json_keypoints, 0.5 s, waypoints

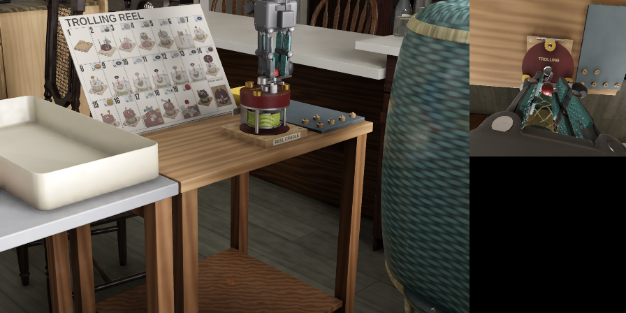R 565 -93 165, 1 0 -100, -30 -95 0, 26. Camera -363 1101 473, 62 -71 -33, -75 -66 1
{"arm": {"points": [563.6, -93.1, 285.4, 571.7, -71.2, 165.4, 557.8, -115.5, 165.4]}}

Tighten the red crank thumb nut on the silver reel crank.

{"arm": {"points": [563.3, -92.9, 293.4, 571.1, -71.0, 173.4, 558.5, -115.3, 173.3]}}
